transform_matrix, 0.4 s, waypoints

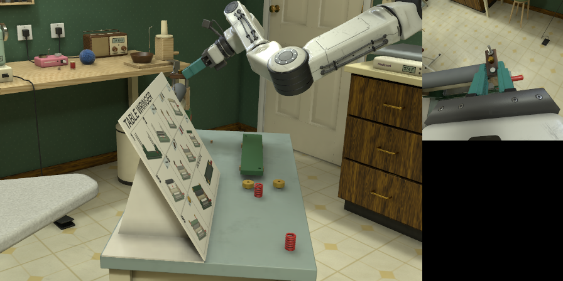R 971 81 200, 71 37 -59, 46 -89 0, 23. Base. Camera 76 1376 517, 50 -80 -32, -84 -53 2
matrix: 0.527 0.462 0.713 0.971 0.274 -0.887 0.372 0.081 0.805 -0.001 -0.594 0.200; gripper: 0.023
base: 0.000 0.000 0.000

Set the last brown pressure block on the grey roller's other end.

matrix: 0.530 0.461 0.712 0.971 0.269 -0.887 0.374 0.081 0.804 -0.007 -0.594 0.172; gripper: 0.035
base: 0.000 0.000 -0.001
